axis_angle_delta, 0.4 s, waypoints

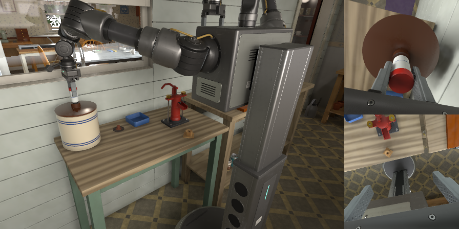R 317 -114 557, 0 0 -100, 0 -100 0, 110. L 600 506 273, 1 0 -100, 100 1 1, 35. Base. Camera -436 724 617, 71 -57 -42, -61 -79 3

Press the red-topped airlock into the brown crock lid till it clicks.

right position: -0.1 0.0 0.0
left position: -0.1 0.0 0.1; rotation: -0.15 0.98 0.11 0.8; gripper: 6.5
base: 0.0 0.0 0.0
